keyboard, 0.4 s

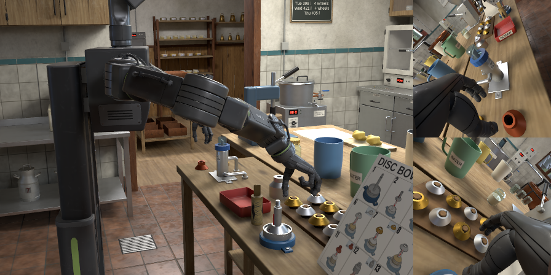R 242 417 1127, -1 100 0, 99 1 16, 65, tips 13 0 104, 20 78 105, 5 78 105, -8 34 55, -18 33 50. L -30 424 1778, 0 100 0, -78 0 62, 44, tips 13 -11 105, 20 -68 106, 5 -68 105, -9 -34 56, -18 -33 50. Base. Camera 546, 0 23 97, 100 2 0

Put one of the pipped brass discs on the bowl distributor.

R> d45 f52 w23 q13
